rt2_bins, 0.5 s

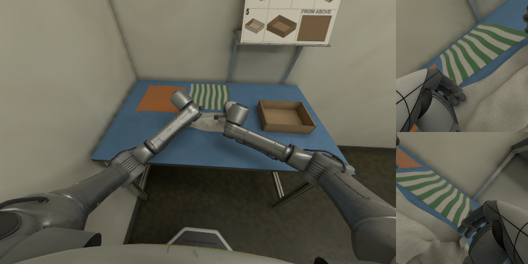R 742 -101 834, 26 0 -97, 97 1 26, 60, tips 12 13 134, 25 89 135, 7 89 135, -12 89 131. L 734 104 827, 2 0 -100, -100 0 -2, 59, tips 12 -13 134, 25 -89 136, 6 -89 135, -12 -89 131. Base. Head 5 50. Camera 133 6 1416, 64 6 -77, 9 -100 0

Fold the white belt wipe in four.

0 128 128 120 128 128 128 107 128 128 128 128 128 128 128 128 128 128 128 128 128 128 120 128 128 128 109 128 128 128 128 128 128 128 128 128 128 128 128 128 128 128 128 128
